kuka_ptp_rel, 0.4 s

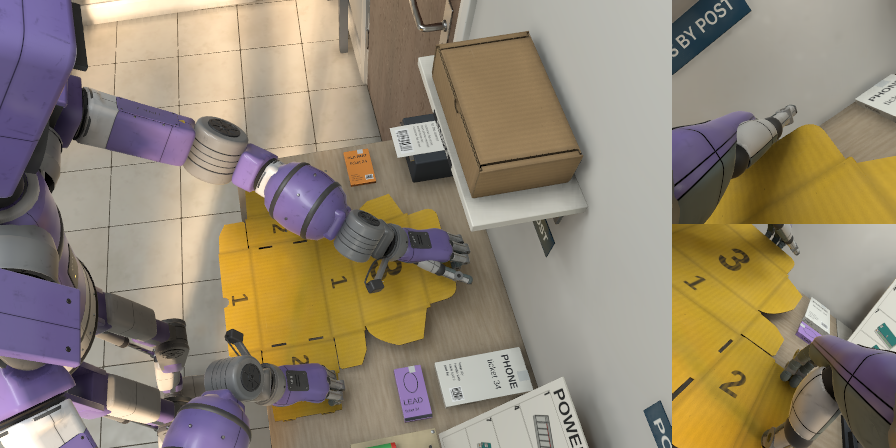R joints 48 61 -74 124 12 -64 77, 379 -199 17, 0 0 -100, 100 -1 0, 62, tips 14 9 125, 21 85 125, 4 85 125, -12 86 122. L joints 69 1 -65 52 4 -52 63, 658 -29 56, 26 -1 -97, -97 1 -26, 0, tips 65 -96 80, 22 -66 97, 4 -68 102, -12 -63 97. Torso joints 511. Base. Camera 392 -522 1214, 7 47 -88, 98 -18 -2

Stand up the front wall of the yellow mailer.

R: PTP_REL {A1 1.29, A2 0.01, A3 -1.79, A4 -0.38, A5 -0.37, A6 0.43, A7 0.95}
R: GRIP(62.1)
L: PTP_REL {A1 -0.70, A2 4.68, A3 1.12, A4 14.47, A5 1.09, A6 -10.00, A7 -0.95}
